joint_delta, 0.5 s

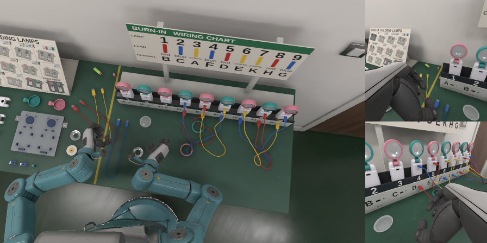R joints 32 29 -56 129 -16 -113 130, 459 -172 99, 57 22 -79, 35 -94 0, 12, tips 17 28 107, 17 66 108, 6 44 74. L joints 56 24 -62 123 12 -94 113, 505 24 179, 31 -53 -79, -86 -50 0, 12, tips 17 -28 106, 17 -66 108, 6 -43 74. Torso joints 299. Base. Camera 230 -259 1357, 24 -3 -97, -10 -100 1

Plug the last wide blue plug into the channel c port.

R499502502502501502501499t500500500i500500500m500500500 L501497499499499498500501t500500500i500500500m500500500 B512566512
